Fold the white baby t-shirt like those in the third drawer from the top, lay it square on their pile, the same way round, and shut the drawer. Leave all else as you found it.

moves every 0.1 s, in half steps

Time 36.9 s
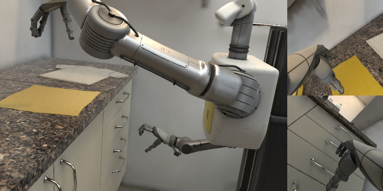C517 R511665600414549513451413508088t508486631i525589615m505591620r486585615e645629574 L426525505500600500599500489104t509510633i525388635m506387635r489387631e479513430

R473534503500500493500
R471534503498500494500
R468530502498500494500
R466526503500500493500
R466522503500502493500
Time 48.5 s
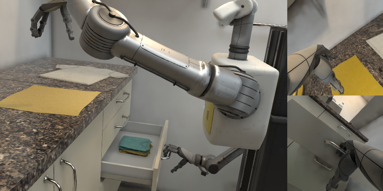C517 R547689593418556513445417509088t508486631i525589615m505590620r485585614e658618574 L426525505500600500599500489104t509510633i525388635m506387635r489387631e479513430

hold
hold
hold
hold
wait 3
R502500499 L503498498
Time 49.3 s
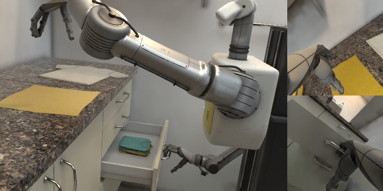C517 R547689593418556513445417509088t508486631i525589615m505590620r485585614e658618574 L426525505500600500599500489104t509510633i525388635m506387635r489387631e479513430

L506498494 B501500498
R503498498 L508498493 B503500497
R505498497500498500500 L510498489500498500500 B505501496
R507500496 L512500488 B506501496
R509500495500498500500 L514498484500498500500 B507501495
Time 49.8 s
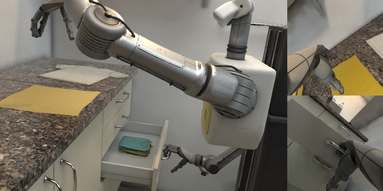C517 R547689593418556513445417509088t508486631i525589615m505591620r485585614e657617573 L426525505500600500599500489104t509510633i525388635m506387635r489387631e476513429

R508498495500496500500 L517498482500498500500 B508501494
R510498496 L522498482500496500500 B509501492
R511498495500496500500 L522498479 B510501491
R513498494 L524498478500496500500 B512502491
R514498493500496500500 L525498476500496500500 B513502491
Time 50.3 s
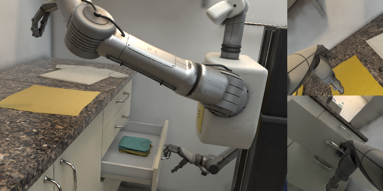C517 R548689593418556513445417509088t508486631i525589615m505591620r485585614e655616573 L427525505499600500599501489104t509510633i525388635m506387635r489387631e470513427

R513498491500496500500 L526498473500496500500 B514502490
R514500493500496500500 L530498473499496498500 B514501489
R515500494500496500500 L531498471499496498500 B515502488
R515500494500494500500 L531498471500496500500 B516502488
R516498491501494502500 L532498470502494499500 B516502487
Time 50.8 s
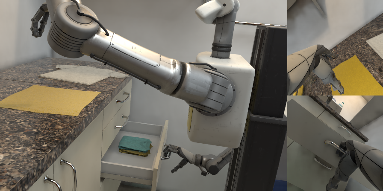C517 R547689593418556513445417509088t508486631i525589615m505591620r485585614e652613573 L426525505499600500599501489104t509510633i525388635m506387635r489387631e461513425

R516498491501494502500 L532498469500494497500 B516502487
R517500493500494500500 L535498469499496498500 B517502487
R517498492 L534498469500496500500 B517502487
R517498492500496500500 L533500467500494500500 B517502486
R518498491500494500500 L534498468499494498500e504502482 B517502486
